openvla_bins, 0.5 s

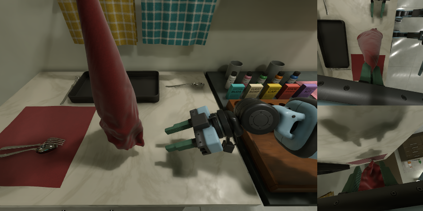R 32 93 377, -87 35 34, -1 70 -72, 44. L -115 -159 177, 0 71 71, -20 69 -69, 2. Base. Head 0 45. Camera 1207, 0 -71 -71

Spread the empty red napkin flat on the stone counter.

128 128 128 128 128 128 102 128 128 128 128 128 128 0 128 128 128 128 128
